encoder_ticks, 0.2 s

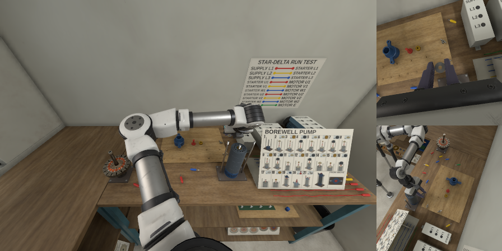R joints -47 103 81 118 110 89 -86, 772 -65 222, 57 15 -81, 25 -97 -1, 23. Torso joints 637. Base. Camera 255 21 624, 78 19 -59, 24 -97 0
1510,3223,2973,3393,3301,3065,1071,23,637,0,0,2048

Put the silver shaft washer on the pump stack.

1534,3252,2929,3451,3248,3121,998,19,637,0,0,2048
